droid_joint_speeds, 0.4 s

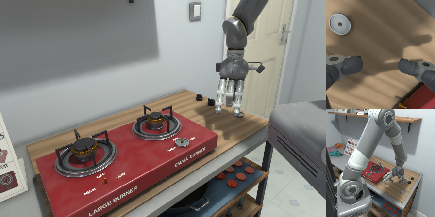R joints 0 23 17 124 -19 40 -138, 468 122 926, -3 3 -100, -87 48 4, 49, tips 0 -37 159, 30 124 157, 0 35 161, -30 125 157. Torso joints 780. Base. Camera -275 455 1289, 90 -8 -43, -12 -99 -6

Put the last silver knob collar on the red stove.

[0.21, 0.27, -0.12, -0.26, -0.05, -0.01, -0.14, 0.68, 0.000, 0.000, 0.000, 0.000, 0.000, 0.000, 0.000, 0.000, 0.000, 0.000, 0.000, 0.000, 0.000, 0.000, 0.000, 0.000]
